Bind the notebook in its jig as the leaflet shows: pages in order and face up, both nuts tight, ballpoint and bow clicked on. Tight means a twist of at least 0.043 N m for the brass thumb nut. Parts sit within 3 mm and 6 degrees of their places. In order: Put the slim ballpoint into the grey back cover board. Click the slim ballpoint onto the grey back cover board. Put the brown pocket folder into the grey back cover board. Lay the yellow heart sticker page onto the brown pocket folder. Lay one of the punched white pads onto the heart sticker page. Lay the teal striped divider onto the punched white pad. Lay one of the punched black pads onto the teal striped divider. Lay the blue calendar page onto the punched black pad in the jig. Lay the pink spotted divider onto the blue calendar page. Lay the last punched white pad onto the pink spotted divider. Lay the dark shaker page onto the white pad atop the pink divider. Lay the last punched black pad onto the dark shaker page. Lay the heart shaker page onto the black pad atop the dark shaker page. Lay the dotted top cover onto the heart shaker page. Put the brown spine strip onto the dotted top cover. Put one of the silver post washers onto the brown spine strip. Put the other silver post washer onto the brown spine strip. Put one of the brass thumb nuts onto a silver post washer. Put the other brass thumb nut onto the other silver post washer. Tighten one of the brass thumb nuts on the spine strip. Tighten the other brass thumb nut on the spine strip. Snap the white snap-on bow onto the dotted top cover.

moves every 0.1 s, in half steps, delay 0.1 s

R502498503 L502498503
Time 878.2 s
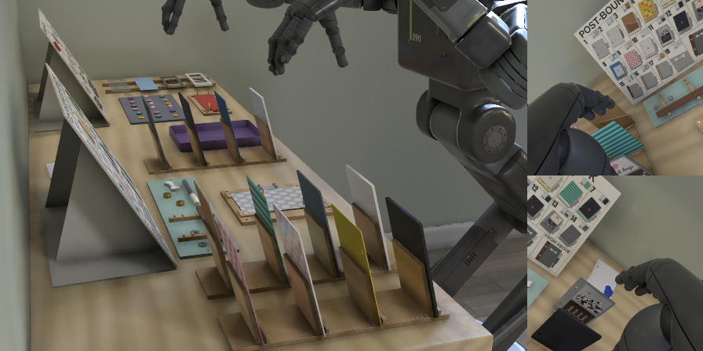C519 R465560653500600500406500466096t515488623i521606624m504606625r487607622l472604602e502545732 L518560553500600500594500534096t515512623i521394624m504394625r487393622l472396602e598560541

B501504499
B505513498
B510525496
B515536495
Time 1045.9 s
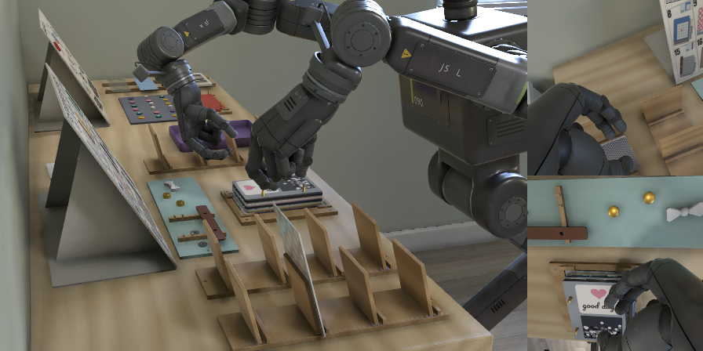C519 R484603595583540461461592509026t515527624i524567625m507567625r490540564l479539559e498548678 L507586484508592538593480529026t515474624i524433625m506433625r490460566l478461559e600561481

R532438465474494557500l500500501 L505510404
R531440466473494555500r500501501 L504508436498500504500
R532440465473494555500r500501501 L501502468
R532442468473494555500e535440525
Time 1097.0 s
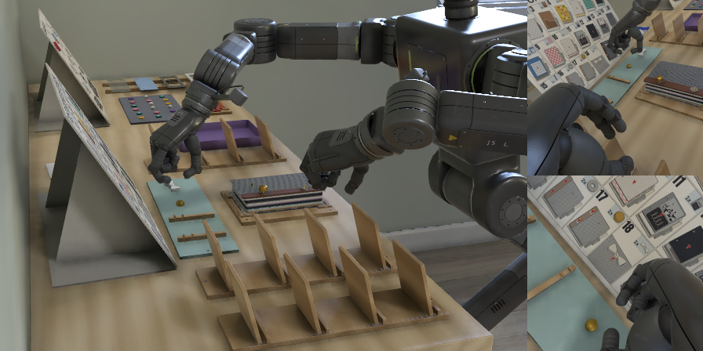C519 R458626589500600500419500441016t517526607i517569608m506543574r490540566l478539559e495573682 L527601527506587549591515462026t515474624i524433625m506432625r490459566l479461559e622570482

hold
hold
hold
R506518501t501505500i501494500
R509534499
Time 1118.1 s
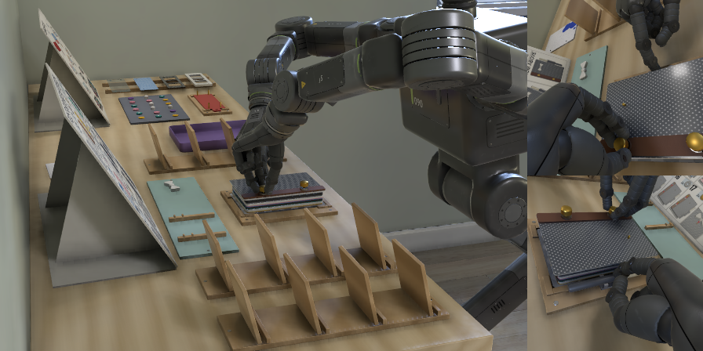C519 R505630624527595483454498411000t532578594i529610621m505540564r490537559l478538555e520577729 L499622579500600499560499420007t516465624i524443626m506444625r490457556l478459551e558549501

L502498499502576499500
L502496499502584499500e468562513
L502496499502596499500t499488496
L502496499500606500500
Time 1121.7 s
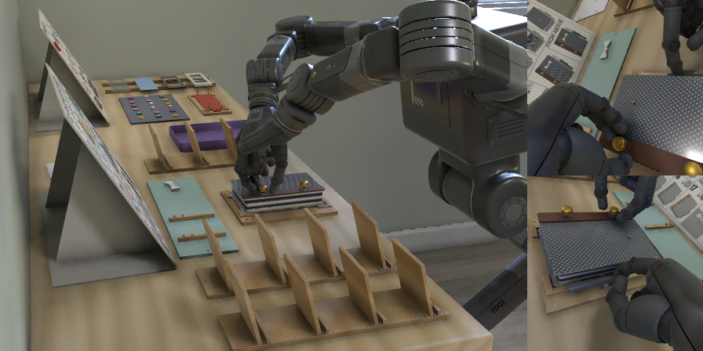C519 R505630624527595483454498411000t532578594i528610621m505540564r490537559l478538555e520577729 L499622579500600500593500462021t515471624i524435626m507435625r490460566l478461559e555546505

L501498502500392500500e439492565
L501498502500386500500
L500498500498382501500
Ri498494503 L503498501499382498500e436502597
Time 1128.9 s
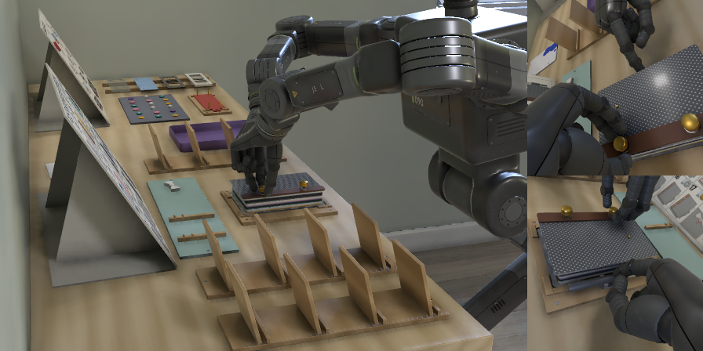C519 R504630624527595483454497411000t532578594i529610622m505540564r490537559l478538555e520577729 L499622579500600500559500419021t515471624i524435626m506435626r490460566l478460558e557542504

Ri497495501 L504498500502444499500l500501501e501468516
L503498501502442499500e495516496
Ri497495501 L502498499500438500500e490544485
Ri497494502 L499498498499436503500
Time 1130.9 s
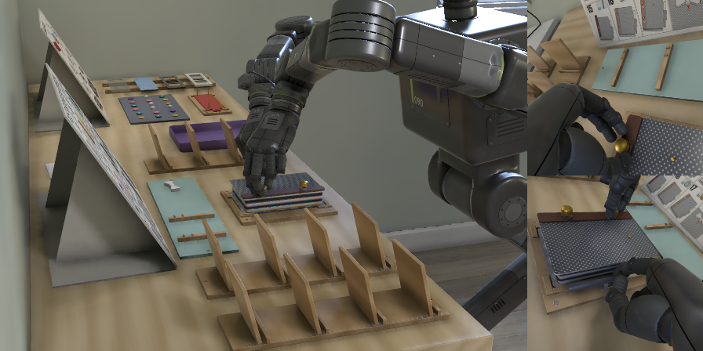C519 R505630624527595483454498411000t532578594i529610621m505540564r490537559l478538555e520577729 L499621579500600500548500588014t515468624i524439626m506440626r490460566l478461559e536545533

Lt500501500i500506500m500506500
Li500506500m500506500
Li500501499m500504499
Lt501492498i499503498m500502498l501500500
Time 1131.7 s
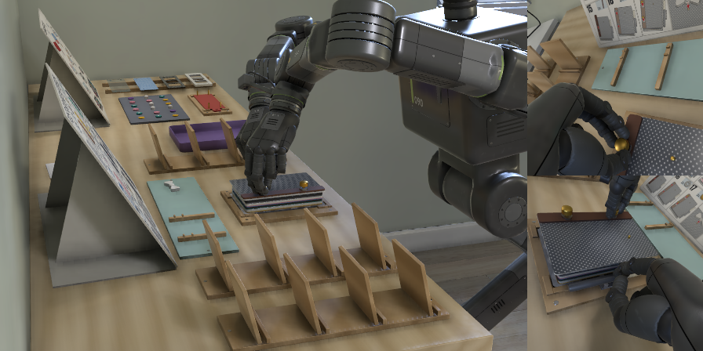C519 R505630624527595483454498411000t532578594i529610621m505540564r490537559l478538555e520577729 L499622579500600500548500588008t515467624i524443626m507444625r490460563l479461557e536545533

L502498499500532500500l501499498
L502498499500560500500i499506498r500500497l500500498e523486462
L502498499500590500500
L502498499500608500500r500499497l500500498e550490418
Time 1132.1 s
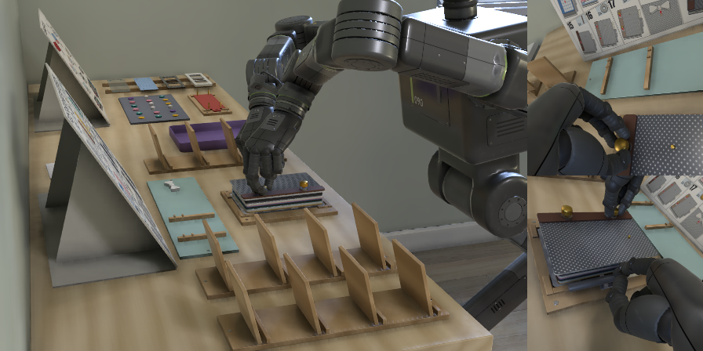C519 R505630624527595483454498411000t533578594i529610621m505540564r490537559l478538555e520577729 L499622579500600500576500565008t515467624i524443626m507444625r490460560l479460554e539544526

L502498499502616499500
L502498499502616499500t501488497i498507498m499505498r500499497l500499498e567508408
L502498499501618502500t501487496i498507497m499506497e569506415
L504498500501608502500t501486496i498508497r500499498l500499499
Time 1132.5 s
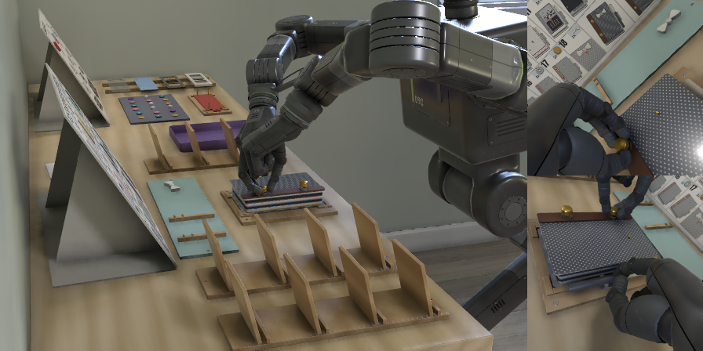C519 R505630624527595483454498411000t532578594i529610621m505540564r490537559l478538555e520577729 L499622579501600499600499492007t515466624i524443626m506445625r490459557l478459552e551544509

Ri498494502 L504498500501592502500l500499499e542488466
L502500499502576499500r499499499
L502498499502568499500t501488496m500507497r499499499
L502498499502564499500
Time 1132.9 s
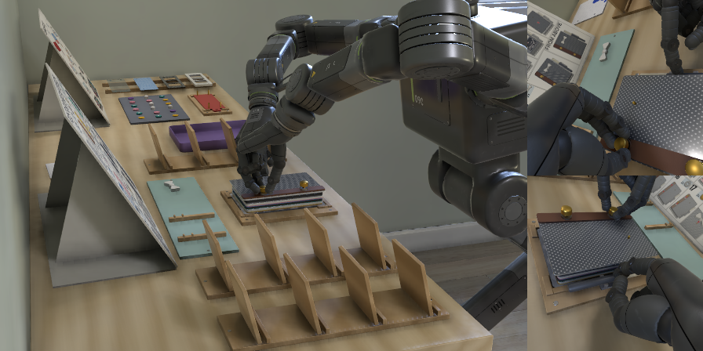C519 R504630624527595483454498411000t532578594i529610621m505540564r490537559l478538555e520577729 L499622579500600499580499440007t515465624i524443626m506444625r490458556l478458551e557542504

L502498499500562500500e504548476
L502498499500562500500
L502498499502564499500
Ri497494502 L502498499500572500500
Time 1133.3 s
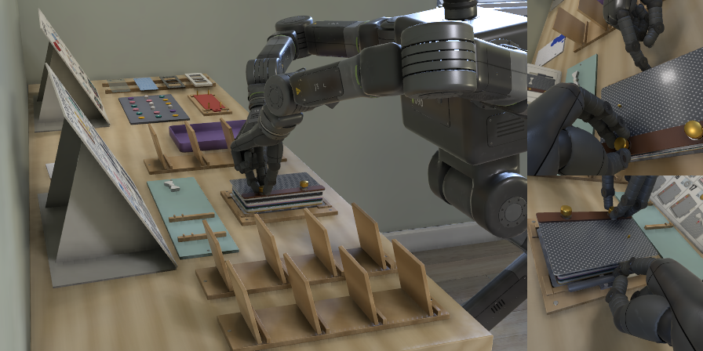C519 R504630624527595483454498411000t532578594i529610621m505540564r490537559l478538555e520577729 L499622579500600500549500413007t515465624i524443626m506444625r490457556l478458551e557552500

L502498499500582500500
L502498499500592500500e460556526
L502498499500604500500
L502498499500614500500e435532565
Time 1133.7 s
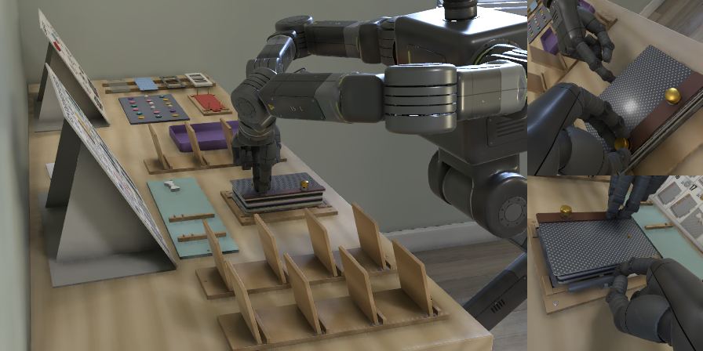C519 R505630624527595484454498411000t532578594i529610621m505540564r490537559l478538555e520577729 L499622579500600500492500400007t516465624i524442626m506444625r490457556l478458551e550564505

L503498498500618500500
L503498498500618500500e433510588
Ri496494502 L503498498500618500500t499488496i498509496
L503498498498610501500e447498588
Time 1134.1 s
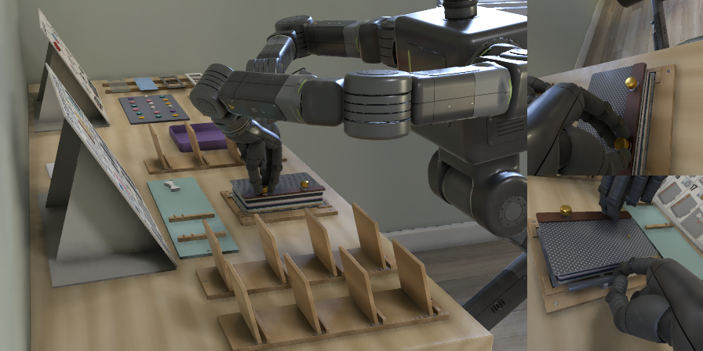C519 R504630624527595484454498411000t532578594i529610621m505540564r490537559l478538555e520577729 L499622580500600501423500436007t515465624i524443626m506444625r490457556l478458551e537567520

L503498498498590501500
L501496497498564501500
L501498497499532498500
Ri496493502
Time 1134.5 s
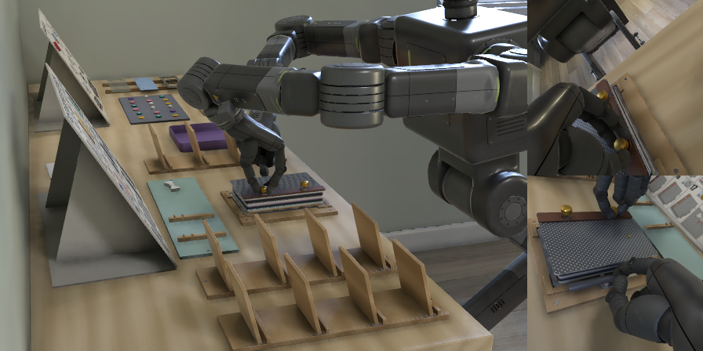C519 R505630624527595484454498411000t532578594i529610621m505540564r490537559l478538555e520577729 L499622580500600500403500478007t514466624i525444625m506444625r490457556l478458551e532567530

hold
hold
hold
L502496496499496503500t501493498i499504499m500504498
L502498496499490503500t500499500i500501500m500501500
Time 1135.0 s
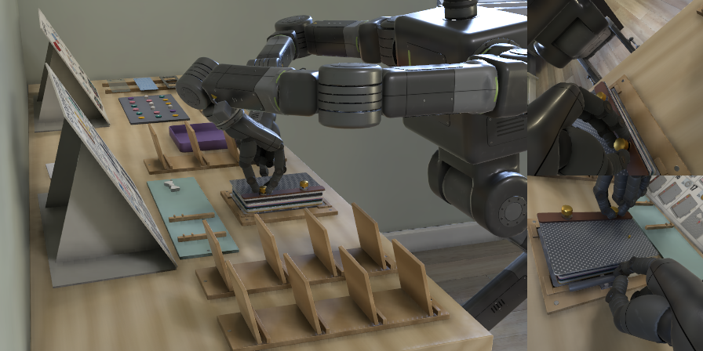C519 R505630624527595484454498411000t532578594i529610621m505540564r490537559l478538555e520577729 L499622580501600500402501478007t514466624i524444625m506444625r490457556l478458551e532567531

L502498496500474500500t500501500i500499500m500499500e509498480
Ri497492503 L501498497500454500500t500501500i500499500m500499500
L501498497500424500500t500502500i500498500m500498500e527498445
L502498499500400500500t500502500i500497500m500498500
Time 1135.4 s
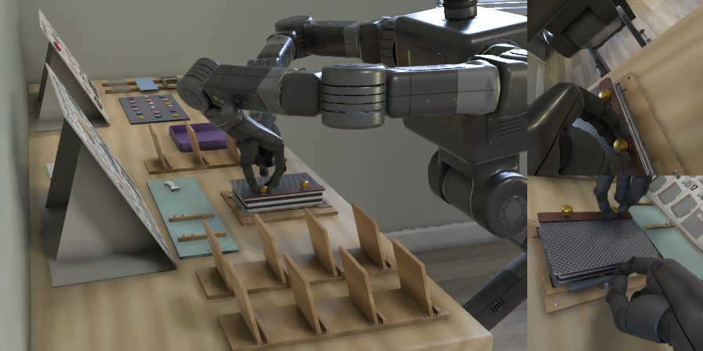C519 R505630624527595483454498411000t532578594i529610621m505540564r490537559l478538555e520577729 L499622580500600500409500458011t514468624i525442625m506442626r490457556l478458551e535567525

L503498498500384500500t501504500i499494500m500493499r500502502l500501501e556496412
L503498501501380502500t501502500m500493499r500502506l501502505
L503496501501380502500m500495499r500501505l500501504e571478414
L503496501503382501500m500499500r500500503l500501503
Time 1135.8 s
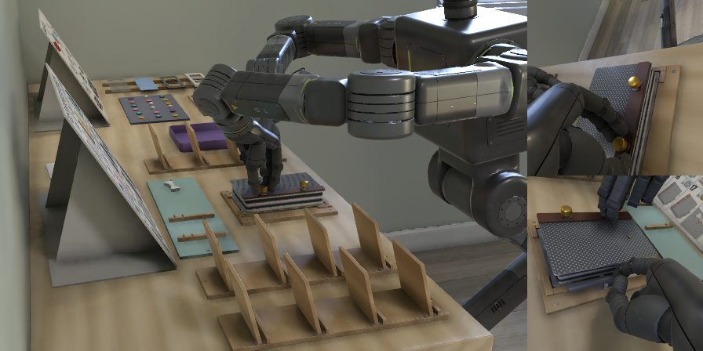C519 R504630624527595483454498411000t532578594i529610621m505540564r490537559l478538555e520577729 L499622579500600498462499408021t514471624i524436625m506435625r490460560l478460554e546565508

L503496501503388501500m500501500r500500502l500500502e563454443
L503496501504396502500e553434464
L504496502504408502500r500500502l501500502e536418489
L504496502503424501500r500500502
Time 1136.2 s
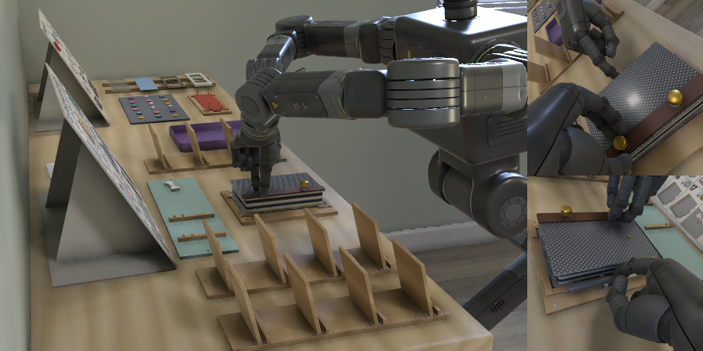C519 R505630624527595483454498411000t532578594i529610621m505540564r490537559l478538555e520577729 L499622579500600499532499405021t514471624i524435625m506435625r490459562l478460557e556554501

L502496503503436501500r500500502l501500502
L503498501501440502500r500500502
L503498501500438500500r500500502e500458519
L504498502500436500500l500500501e495502503
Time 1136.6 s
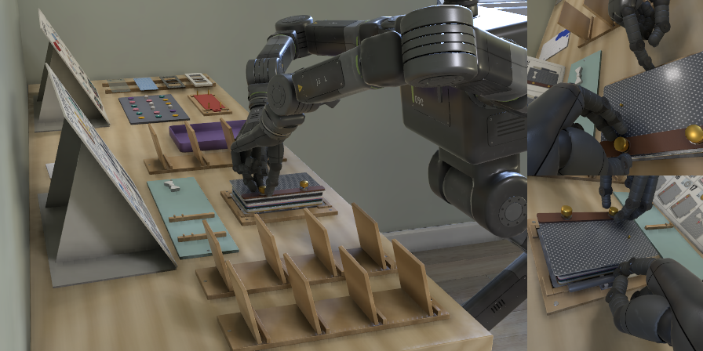C519 R505630624527595483454498411000t532578594i529610621m505540564r490537559l478538555e520577729 L499622579500600499570500428021t514471624i524435625m506435625r490459565l479460559e558541504

L501498502500434500500e490540488
L499496498501432502500
L499496498501416502500
L501498502501400502500
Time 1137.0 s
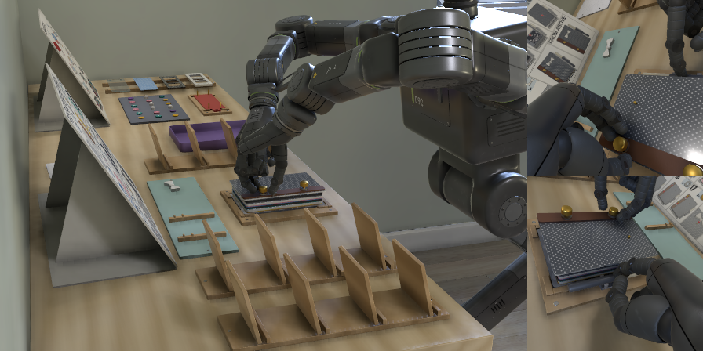C519 R505630624527595483454498411000t532578594i529610621m505540564r490537559l478538555e520577729 L499622579500600500594500466021t514471624i524435625m506435625r490459566l478461559e555547505

L501498502500388500500
L501498502500384500500e429494590
L501498502497382499500
L503498501497384499500
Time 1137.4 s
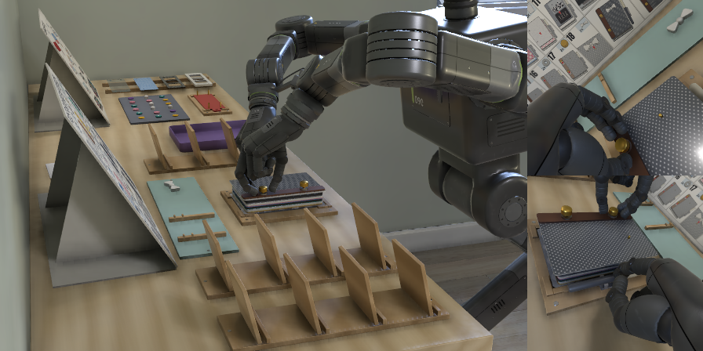C519 R504630624527595483454498411000t532578594i529610621m505540564r490537559l478538555e520577729 L499622579500600501592500539021t514471624i524435625m506435625r490459566l478461559e542547519

L503500501499400498500e452512578
L504500500499420498500
L504498500499452498500
hold
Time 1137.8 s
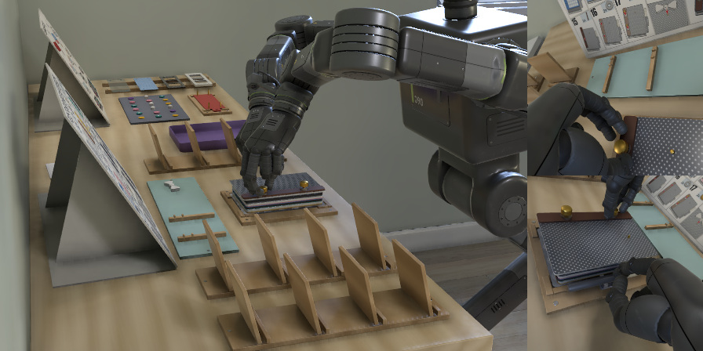C519 R504630624527595483454498411000t532578594i529610621m505540564r490537559l478538555e520577729 L499622579500600500552500585021t514471624i524435625m506435625r490459566l478461559e535549531

L502498499500496500500
hold
Ri496493502 L502498499500500500500
Lt501495500i500505500m500505500
hold
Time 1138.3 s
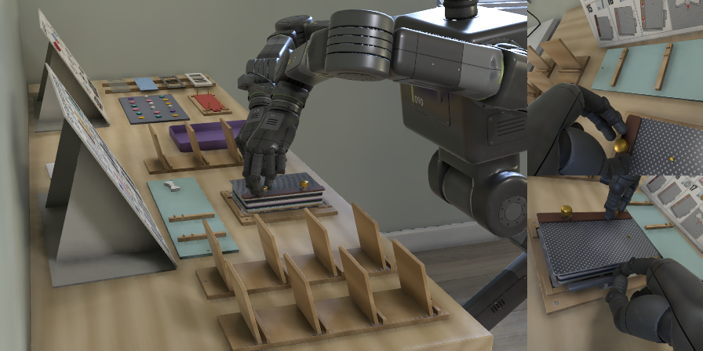C519 R505630624527595483454498411000t532578594i529610621m505540564r490537559l478538555e520577729 L499622579500600500548500588019t515470624i524437626m506436625r490459566l478461559e535549531

Li500505500m500505500
Lt500501500i500506500m500505500
Li500505500m500505500
Ri497493503 Li500506500m500505500
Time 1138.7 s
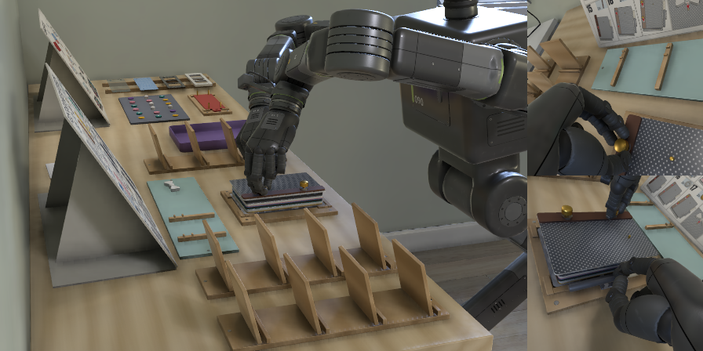C519 R505630624527595483454498411000t532578594i529610621m505540564r490537559l478538555e520577729 L499621579500600500548500588011t515469625i524443626m506443626r490459566l478461559e535549531

Lt500497499i499502499m500501499
L503500501t501491498i499504498m500503498r500500499l501500499
Lt501486496i498506497m499505497r500500497l501500497
Lt502485496i498508497m499506497
L502498499500510500500i498508497m499507497r500500497l501500497
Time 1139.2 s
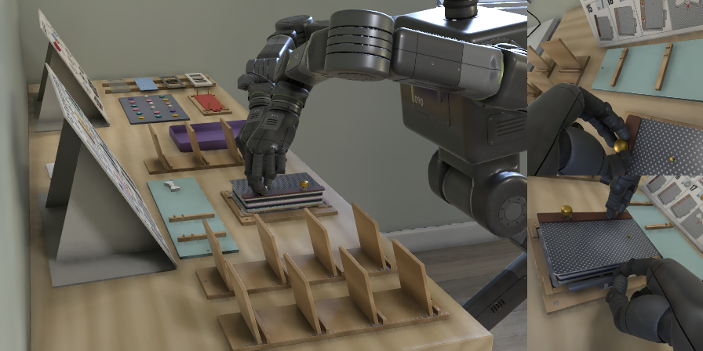C519 R505630624527595483454497411000t532578594i529610622m505540564r490537559l478538555e520577729 L499622579500600500548500588008t515467624i524444625m506444625r490460564l479460558e535549531

L502498499500532500500r500500497
L502498499500560500500l500500498e524484459
Ri496494502 L502498499500588500500t501487496r500500497l500500498
L502498499500608500500e552490417
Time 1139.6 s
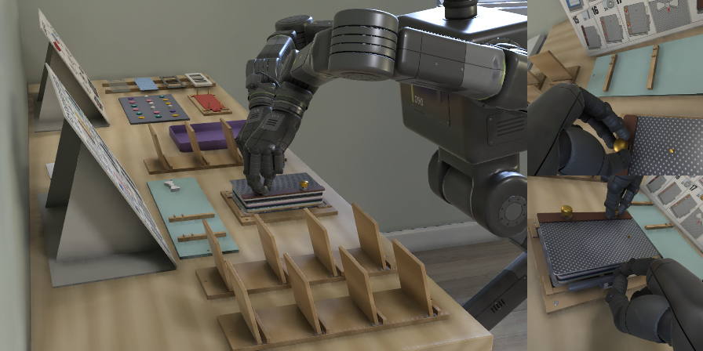C519 R505630624527595483454497411000t532578594i529610622m505540564r490537559l478538555e520577729 L499622580500600500570500572007t515466624i524444625m505445625r490460561l479460555e539547524

L502498499501616502500t500487496m500505498r500499497l500499498
Ri497494502 L503498498501618502500e569504411
L503498498502618499500
L503498498500610500500r500499498l500499498e561492440
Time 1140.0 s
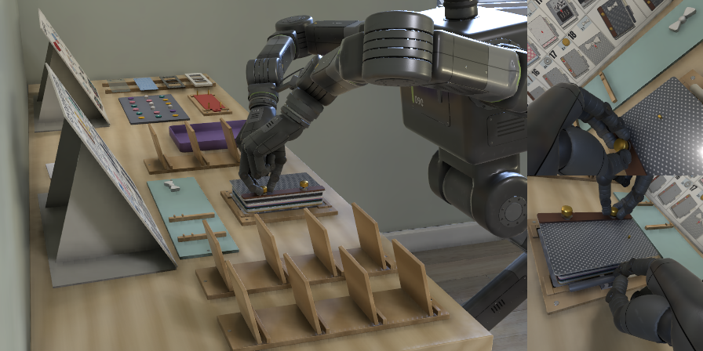C519 R505630624527595483454497411000t532578594i529610622m505540564r490537559l478538555e520577729 L499622580500600499600500502007t515466624i524444625m505445625r490459558l478459553e551548508

L503498498503592501500
L503498498503580501500
Ri497494501 L502498499502572499500t500488496i498509497r500498499
L501498497500568500500
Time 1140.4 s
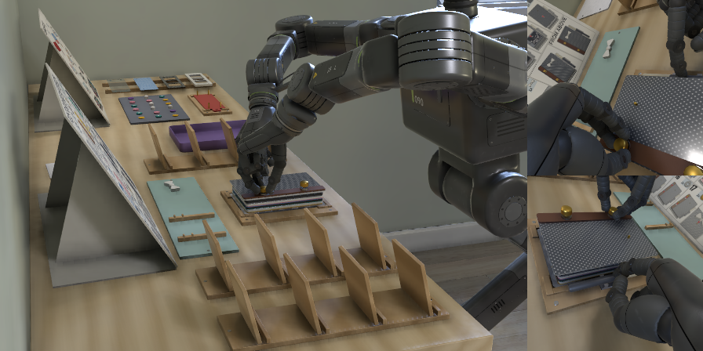C519 R505630624527595483454497411000t532578594i529610622m505540564r490537559l478538555e520577729 L499622580500600500583500444007t515466624i524444626m505444625r490458556l478459551e558546502

L499498498500564500500e500516493
Ri497493502 L499498498502564499500
Ri497492503 L499498498502570499500
L501498497502578499500e478568500
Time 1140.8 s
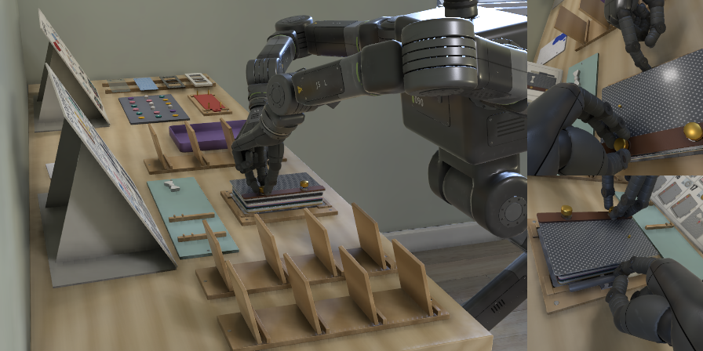C519 R505630624527595484454498411000t532578594i529610621m505540564r490537559l478538555e520577729 L499622579500600499550500414007t515466624i524444626m505444625r490457556l478459551e557553500

L502498499502584499500
L502498499499594498500
L502498499499606498500e441544552
L502498499501616497500
